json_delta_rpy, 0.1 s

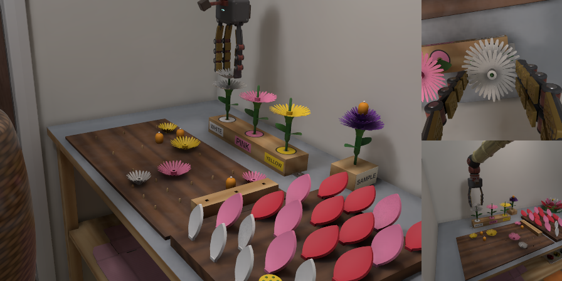R 848 -17 189, 0 0 -100, 43 90 0, 68. Camera -208 -734 489, 75 55 -37, 60 -80 3

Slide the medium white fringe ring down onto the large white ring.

{"arm": {"position": {"x": -0.4, "y": -0.6, "z": -4.7}, "grip": 0.50}}
